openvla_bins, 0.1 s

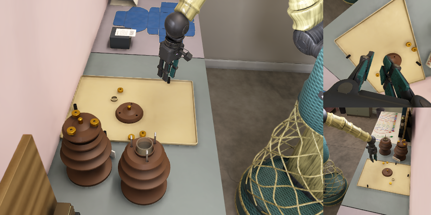R 20 -140 1228, -14 65 75, -73 44 -52, 28. Base. Camera 1765, 5 -72 -69

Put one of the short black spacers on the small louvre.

131 121 146 128 128 128 64 128 128 128
